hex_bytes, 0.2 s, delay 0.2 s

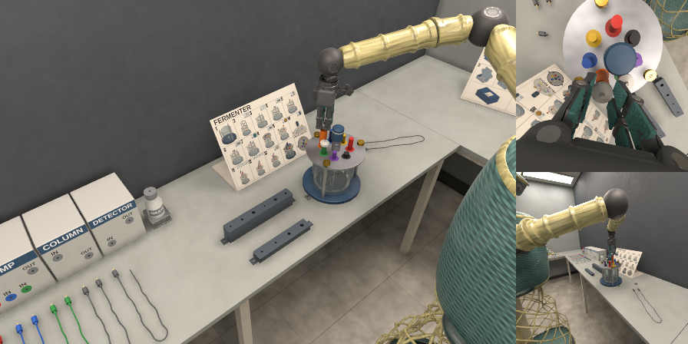R 211 825 1146, 0 100 0, -30 0 -95, 29. Base. Camera 1112, -2 68 73, 100 3 0

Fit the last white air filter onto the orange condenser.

7FD80280F8057F77F7D35800800800
